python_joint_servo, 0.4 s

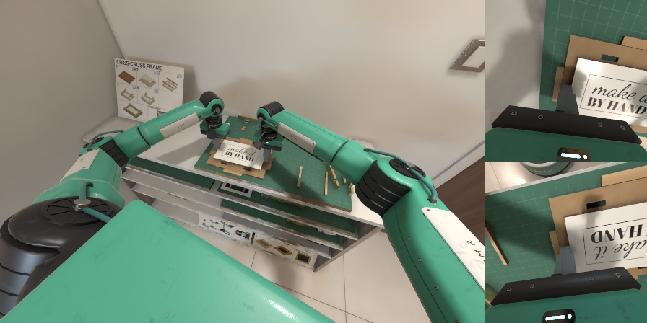R joints 79 -15 -88 52 -102 89 -123, 615 197 844, 0 -4 -100, -17 99 -4, 0. L joints 46 57 -43 98 -112 100 40, 574 421 843, 0 2 -100, 18 -98 -2, 0. Torso joints 587. Base. Camera 125 41 1377, 59 32 -74, 48 -88 0
right.servo_j([1.386, -0.258, -1.542, 0.902, -1.777, 1.548, -2.148])
right.gripper.move(0.000)
left.servo_j([0.799, 1.000, -0.755, 1.714, -1.960, 1.751, 0.690])
left.gripper.move(0.000)
torso.move(0.587)
base.move(0.000, 0.000, 0.000)

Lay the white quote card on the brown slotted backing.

right.servo_j([1.378, -0.257, -1.543, 0.912, -1.779, 1.534, -2.141])
left.servo_j([0.792, 0.996, -0.756, 1.711, -1.956, 1.740, 0.689])
